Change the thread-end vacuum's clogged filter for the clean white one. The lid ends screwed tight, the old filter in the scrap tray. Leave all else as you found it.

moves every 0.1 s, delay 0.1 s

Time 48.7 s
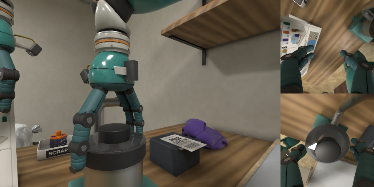C500 R488519306500600500537500593123t500429645i512570646m488569646e555450274 L434502308500600500593500463069t500544646i512457647m488457647e371450267 E517500

R500501500499443499500
R500502500499443499500e502508502
R500500500499442499500
R500499500499442499500
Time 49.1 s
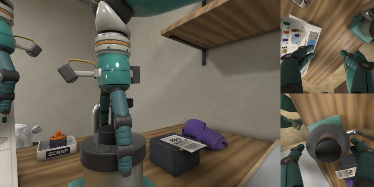C500 R489519306500600500454500589122t500429645i512569646m488569646e556454275 L434503308500600500593500462069t500544646i512457647m488457647e371451267 E517500

R500501500499443499500e501507502
R500500500499443499500
R500500500499443499500
R499500500499443500500e500505501
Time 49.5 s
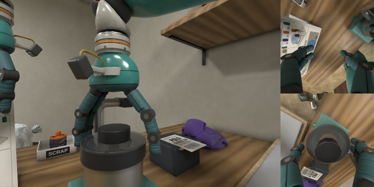C500 R489519306500600500402500522122t500429645i512569646m488569646e556457276 L434503308500600500593500463069t500544646i512457647m488457647e371451267 E517500

R500501501499443499500
R500500500499442499500
R499501500499442499500e500505501
R499500500499443499500
